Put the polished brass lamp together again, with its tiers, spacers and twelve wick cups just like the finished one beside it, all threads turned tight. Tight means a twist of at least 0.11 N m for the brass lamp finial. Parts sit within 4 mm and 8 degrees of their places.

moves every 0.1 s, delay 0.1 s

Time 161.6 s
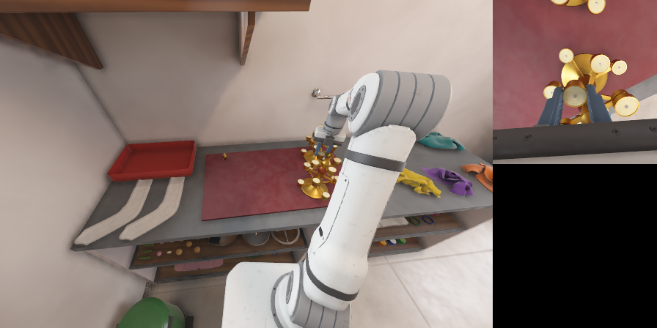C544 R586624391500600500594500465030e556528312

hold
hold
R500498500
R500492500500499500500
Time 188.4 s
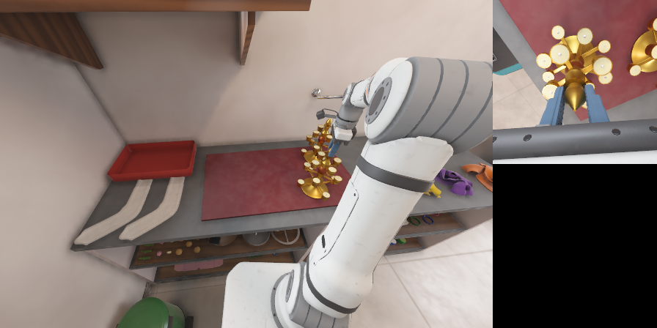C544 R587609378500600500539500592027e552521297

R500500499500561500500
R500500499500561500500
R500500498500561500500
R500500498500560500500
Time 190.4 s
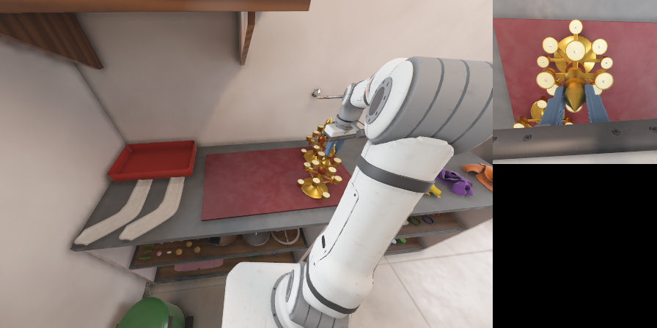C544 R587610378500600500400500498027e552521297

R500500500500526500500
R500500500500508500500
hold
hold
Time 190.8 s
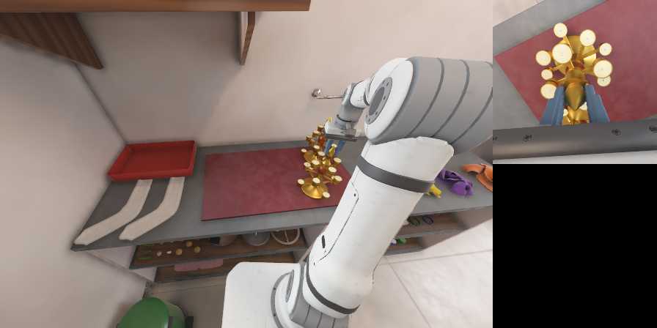C544 R587610378500600500402500521027e552521297

hold
hold
R500501500
hold
hold
R500501500500500500510
R500501500500500500509
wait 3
R500500500
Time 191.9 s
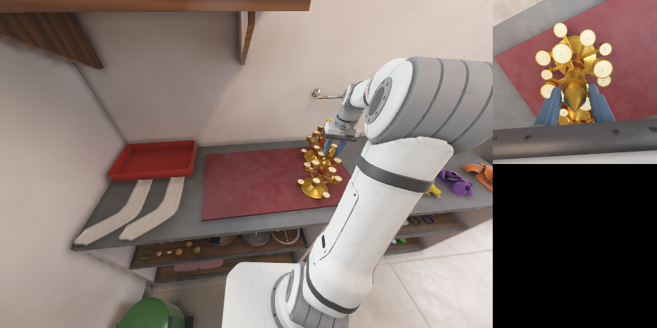C544 R587610378500600500402500521036e552521297

R500500500500488500500
R500500500500466500500
R500500500500447500500
R500500500500440500500
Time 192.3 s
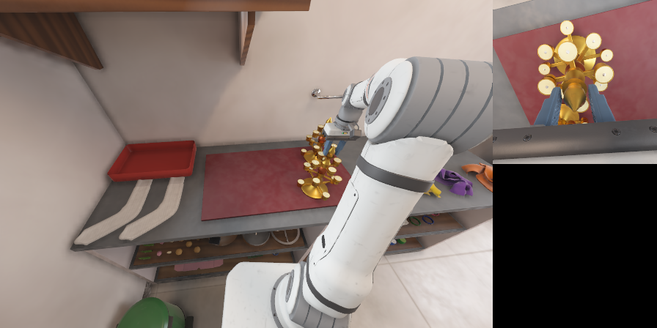C544 R587610378500600500402500481036e552521297

R500500500500439500500
R500500500500440500500
R500499500500440500500
R500499500500439500500
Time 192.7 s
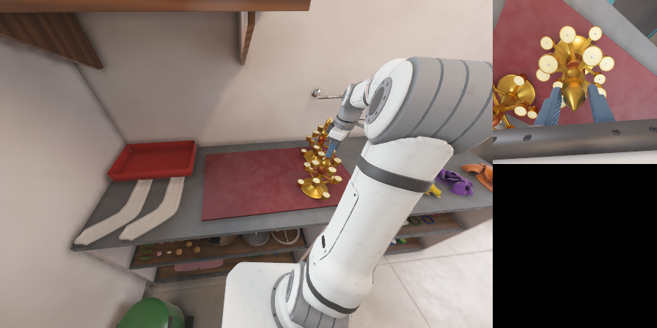C544 R587610378500600500448500415036e552521297

R500500500500439500500
R500500500500439500500
R500500499499440500500
R500500499499440500500
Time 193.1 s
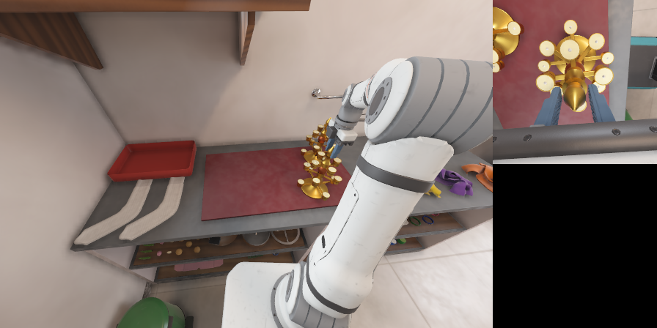C544 R587610378500600500529500404036e552521297

R500500500500439500500
R500500500500439500500
R500499500500439500500
R500500500500439500500
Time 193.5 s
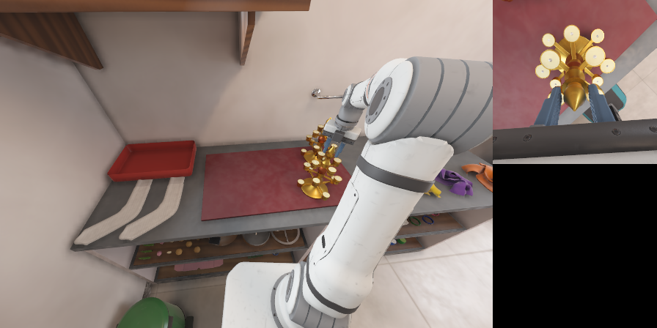C544 R587610378500600500585500448036e552521297

R500500500500439500500
R500500500500440500500
R500499500500440500500
R500500500500440500500
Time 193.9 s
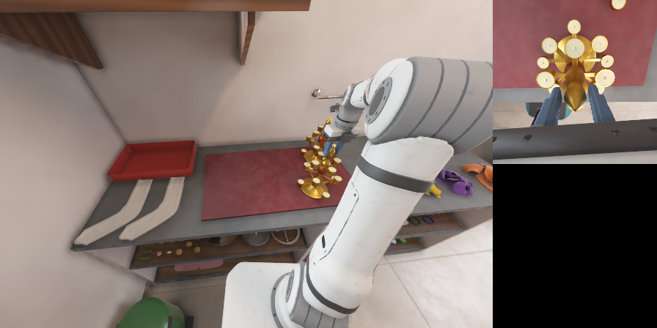C544 R587610378500600500593500538036e552521297

R500500500500439500500
R500500500500439500500
R500499500500439500500
R500500500500439500500
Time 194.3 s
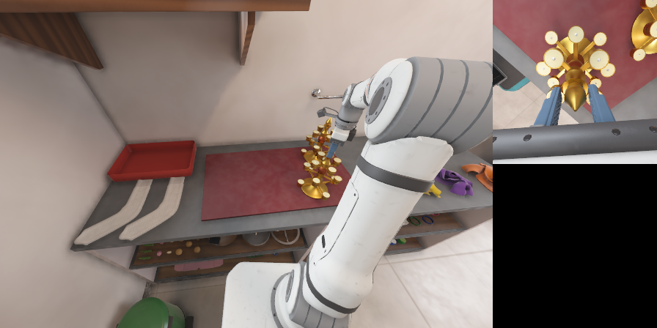C544 R587610378500600500543500590036e552521297

R500500500500440500500
R500500500500440500500
R500499500501439500500
R500499500501439500500
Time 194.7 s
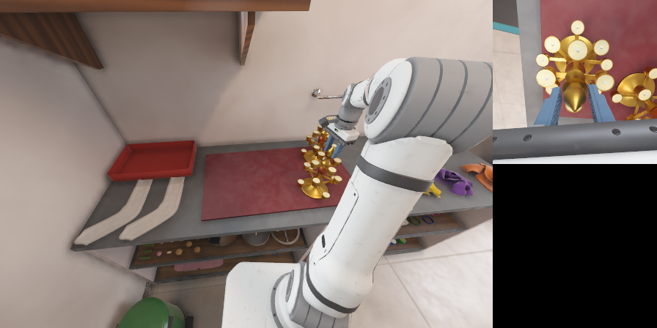C544 R587610378500600500453500588036e552521298

R500500499500452500500
R500500500500474500500
R500500500
hold
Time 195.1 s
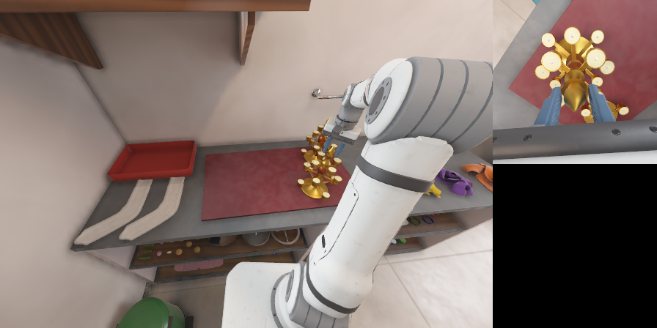C544 R587610378500600500420500559036e552521297

R500500499500501500464
R500500500
hold
hold
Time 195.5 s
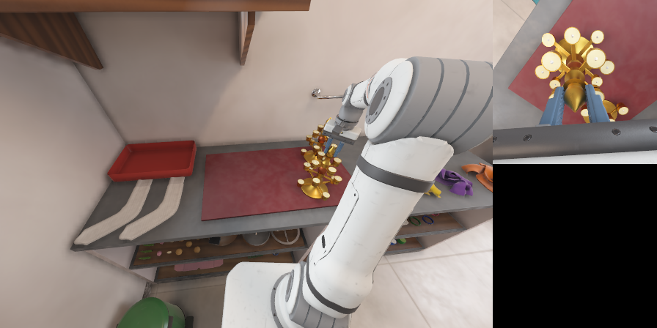C544 R587610378500600500420500560027e552521297

hold
hold
R500500500500512500500
R500500500500534500500
R500500500500552500500
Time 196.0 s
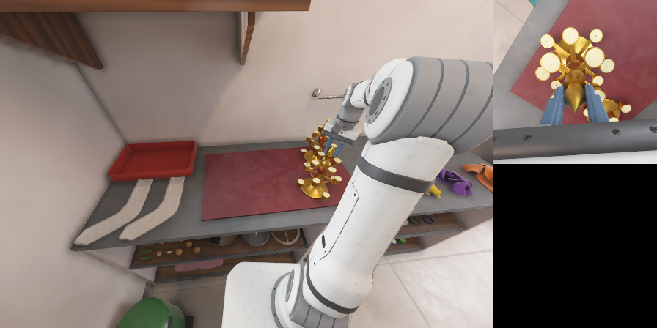C544 R587610378500600500427500568027e552521297

R500500500500560500500
R500500500500561500500
R500500500500561500500
R501500499500560500500
